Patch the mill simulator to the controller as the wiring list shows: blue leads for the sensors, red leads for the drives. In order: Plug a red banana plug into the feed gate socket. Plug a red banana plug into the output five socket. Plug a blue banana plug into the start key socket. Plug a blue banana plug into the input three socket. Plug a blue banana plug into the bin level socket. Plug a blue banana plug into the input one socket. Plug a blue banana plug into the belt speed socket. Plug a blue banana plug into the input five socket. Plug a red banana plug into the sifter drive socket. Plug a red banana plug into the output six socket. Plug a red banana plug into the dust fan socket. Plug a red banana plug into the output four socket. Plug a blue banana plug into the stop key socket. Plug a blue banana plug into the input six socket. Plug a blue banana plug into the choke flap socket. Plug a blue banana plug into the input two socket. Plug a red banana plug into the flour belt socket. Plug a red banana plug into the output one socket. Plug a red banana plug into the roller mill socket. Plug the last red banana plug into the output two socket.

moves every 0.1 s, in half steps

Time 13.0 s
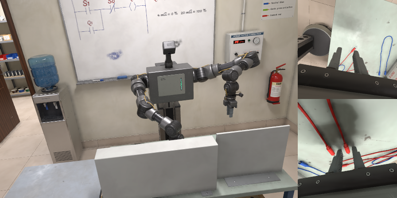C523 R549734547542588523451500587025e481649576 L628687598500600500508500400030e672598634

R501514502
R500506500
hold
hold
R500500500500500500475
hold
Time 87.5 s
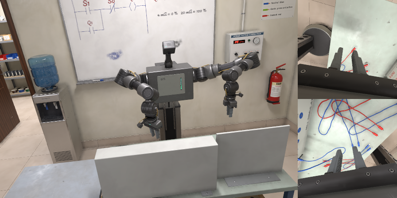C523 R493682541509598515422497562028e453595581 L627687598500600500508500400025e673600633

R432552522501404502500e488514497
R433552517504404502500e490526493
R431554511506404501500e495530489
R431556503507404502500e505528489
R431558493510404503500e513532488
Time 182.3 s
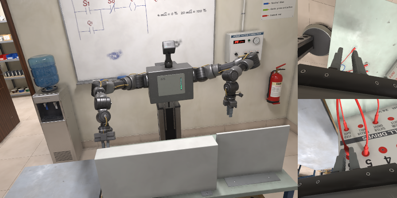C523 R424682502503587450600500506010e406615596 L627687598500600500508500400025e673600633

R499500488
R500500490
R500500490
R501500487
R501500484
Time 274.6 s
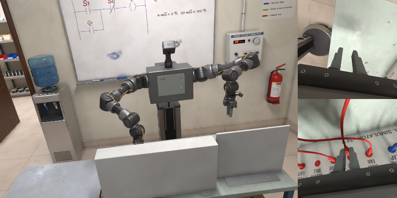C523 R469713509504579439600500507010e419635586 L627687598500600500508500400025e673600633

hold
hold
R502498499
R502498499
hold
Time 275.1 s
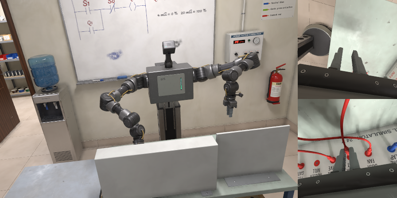C523 R469713509504579439600500507010e419635585 L627687598500600500508500400025e673600633

hold
hold
hold
hold
hold
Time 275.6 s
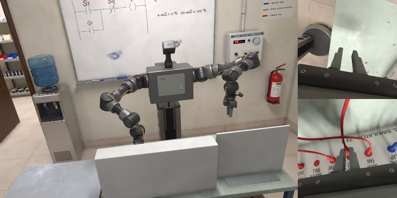C523 R469713509504579439600500507010e419635585 L627687598500600500508500400025e673600633

hold
hold
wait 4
R501498494502500499500
R500498490503500500500
R501498487503500500500
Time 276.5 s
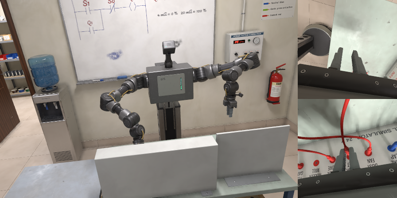C523 R469713508504580440600500507010e420634585 L627687598500600500508500400025e673600633

R502500489503500500500
R502500489
R502500489
R499500488
R501500487
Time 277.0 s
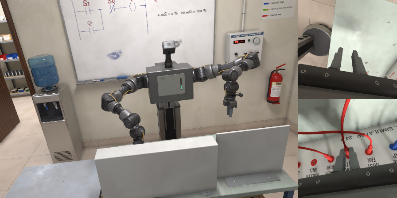C523 R470713505504580441600500507010e422635584 L627687598500600500508500400025e673600633

R501500487
R502500489
R502498489
R501498487
R501500484
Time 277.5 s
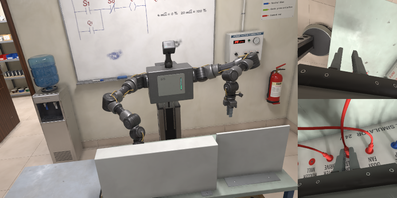C523 R470713503504581441600500507010e424635583 L627687598500600500508500400025e673600633

R501500482
R501500482
R502500479
R501500477
R501500477
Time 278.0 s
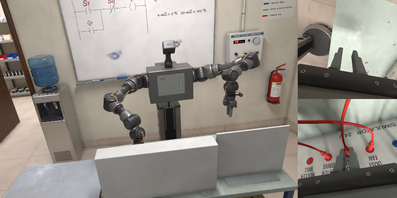C523 R470713501504581442600500507010e426635582 L627687598500600500508500400025e673600633

hold
hold
hold
R500500493e494496502
R500500503e491492504
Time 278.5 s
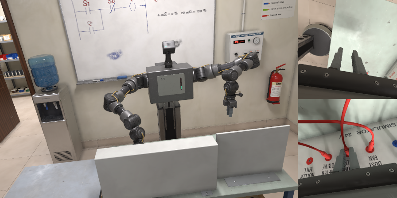C523 R470713501504581442600500507010e426635582 L627687598500600500508500400025e673600633

Re491498504
R500498503
hold
hold
hold
R500500503500500500513
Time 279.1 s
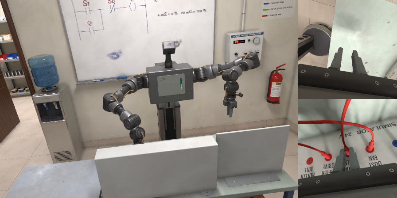C523 R470713501504580441600500507010e425635582 L627687598500600500508500400025e673600633

hold
hold
hold
R500486510500500500505
R500466527500498500500
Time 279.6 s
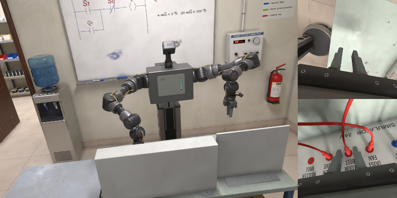C523 R470712502504580441600500507028e424634583 L627687598500600500508500400025e673600633

R506440552503484500500
R517422577506460501500e440442536
R533420600508440501500
R550440617511426505500
R563466627512418506500
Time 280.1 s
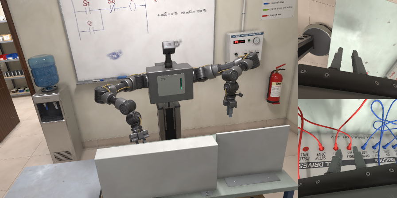C523 R477696524525584451588501547028e411623591 L627687598500600500508500400025e673600633

R573486630513414508500
R577500632511410509500e493482508
R577510632509408509500e509486496
R577516632506408505500e515492489
R578524631505408504500
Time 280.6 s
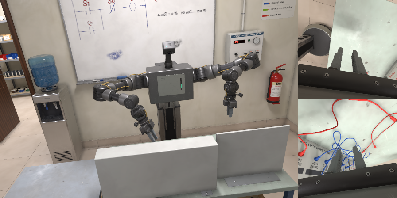C523 R495697556544588484533501594028e409620593 L627687598500600500508500400025e673600633

R579530628502410503500
R581534624501414502500
R583540618502418499500
R585550609503424498500
R577566592502442496500e584546456
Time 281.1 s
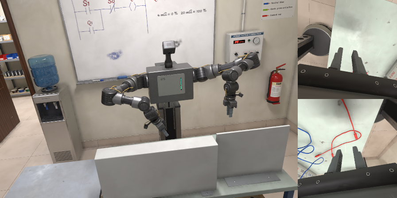C523 R515707585543589516465500594028e424625583 L627687598500600500508500400025e673600633

R569584574502466496500e577562463
R553590556502488496500e558568478
R535580541e541566488
R518554524
R508528511
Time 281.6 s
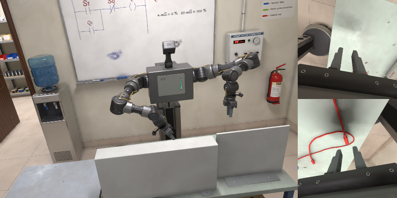C523 R525725596543588521456500590028e438639578 L627687598500600500508500400025e673600633

R501508502
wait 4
R498500501
R497500502
hold
hold
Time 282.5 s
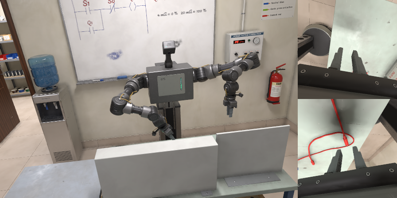C523 R525725596543588521456500590028e437640578 L627687598500600500508500400025e673600633

R500500500
hold
R503504500500500500493
R504512502
R507524502
R510536500500502500500
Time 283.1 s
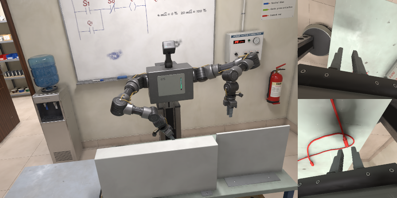C523 R525727596543588521456500590021e438642578 L627687598500600500508500400025e673600633

R510540500
R507536502
R504528502
R501518502
R500510500
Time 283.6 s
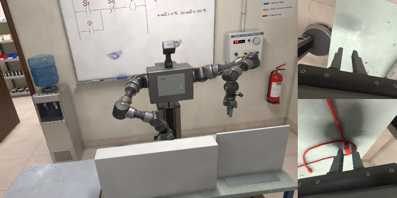C523 R527735596544588521457500590021e440648578 L627687598500600500508500400025e673600633

hold
R500504500500500500478
hold
hold
hold
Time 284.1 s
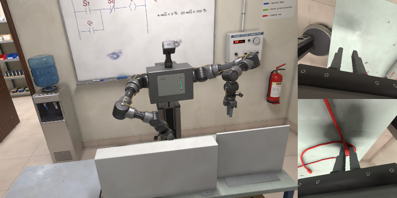C523 R527735597544587521457499590011e440648578 L627687598500600500508500400025e673600633

hold
hold
R490502493
R476500488499502498500
R464498482
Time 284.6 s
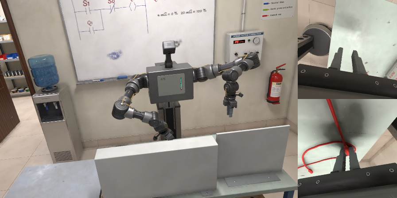C523 R525735595544587521457500590010e438648579 L628687598500600500508500400025e673600633

R461492481
R469466481500508500500
R475440476500520503500e465450506
R464422454498538504500e452434513
R449420431499554506500
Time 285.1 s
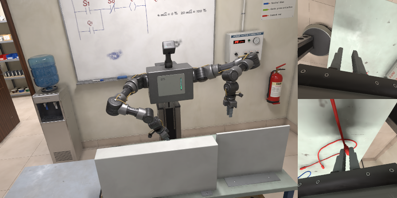C523 R517725589546588514470500595010e428640581 L627687598500600500508500400025e673600633

R437422410501568504500
R434428400501574504500
R438432392499578506500
R444434390499580506500
R446434386501582504500e490446510
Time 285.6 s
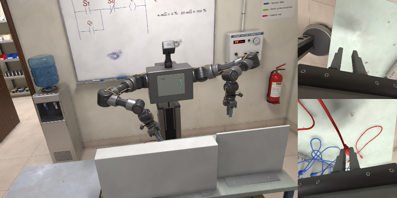C523 R502708565542590486531500595010e416627588 L627687598500600500508500400025e673600633

R446434386500582500500e498448507
R446432386499582498500e508450501
R448428387496582498500e518454497
R453426388493580498500e530454490
R459426389493576498500e544452485
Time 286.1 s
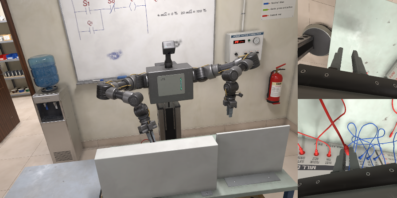C523 R489691537525589461585500553010e418615588 L627687598500600500508500400025e673600633

R471438385494570499500
R479456387494562499500
R493480399496548501500
R501500420496532501500
R504508455498516501500
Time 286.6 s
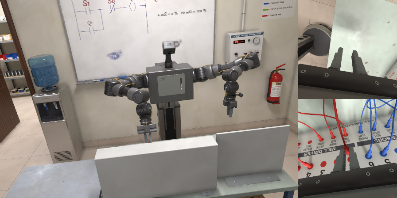C523 R485681512505587451600500509010e433610581 L627687598500600500508500400025e673600633

hold
hold
hold
hold
hold
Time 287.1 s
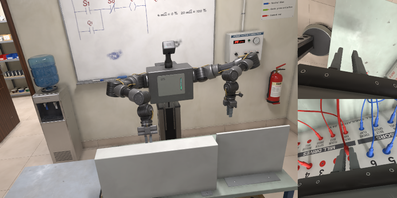C523 R485682510503587451600500506010e435611581 L627687598500600500508500400025e673600633

R503502500
hold
hold
R500500500
hold
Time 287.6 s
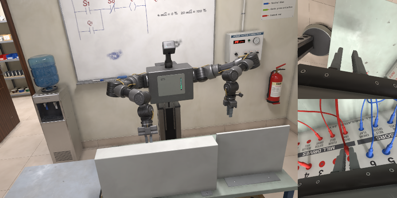C523 R485682510503587451600500506010e436611580 L627687598500600500508500400025e673600633

hold
hold
hold
hold
hold
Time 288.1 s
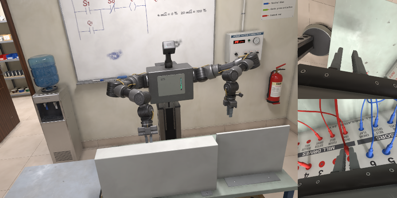C523 R485682510503587451600500506010e436611580 L627687598500600500508500400025e673600633

hold
hold
hold
hold
hold
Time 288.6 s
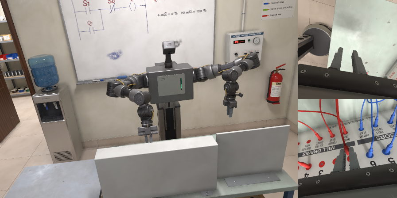C523 R485682510503587451600500506010e436611580 L627687598500600500508500400025e673600633

hold
R500500497
R501498492498500501500
R501498487
R501500487497500500500
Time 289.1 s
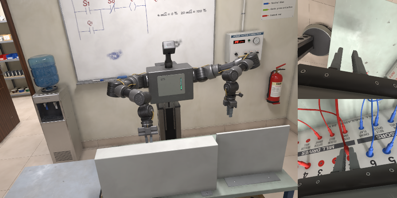C523 R485682508503587450600500506010e437611580 L627687598500600500508500400025e673600633

R501500487
R501500487
R502500489
R502500489
R502500489
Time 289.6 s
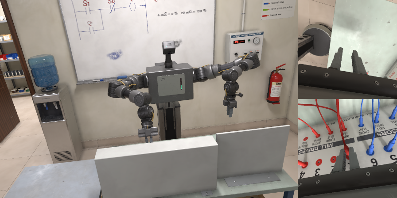C523 R485682505503586450600500506010e438612579 L627687598500600500508500400025e673600633

R501500487
R499500488
R499500486
R501500484
R500500483
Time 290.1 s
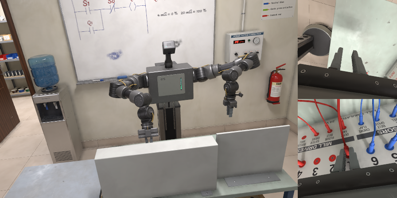C523 R486682503503587450600500507010e440612579 L627687598500600500508500400025e673600633

R500500480
R501500477
R501500477
R501502477
hold
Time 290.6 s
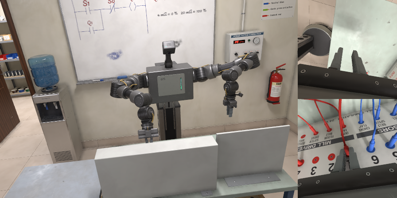C523 R486682502503587451600500507010e442612578 L627687598500600500508500400025e673600633

hold
hold
R499502486
R500502493e495490504
R498502501e488494504
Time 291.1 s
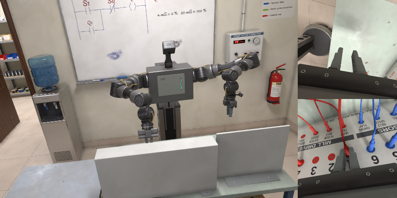C523 R486682502503587450600500506010e442612578 L627687598500600500508500400025e673600633

R500502503e488498504
hold
hold
hold
hold
hold
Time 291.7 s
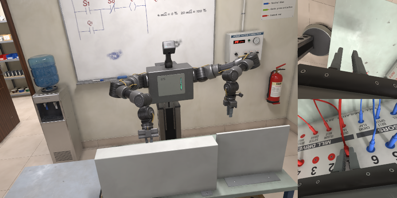C523 R486682502503586449600500506010e440611579 L627687598500600500508500400025e673600633

R500502503501500502514
hold
hold
hold
R501486512500500500504
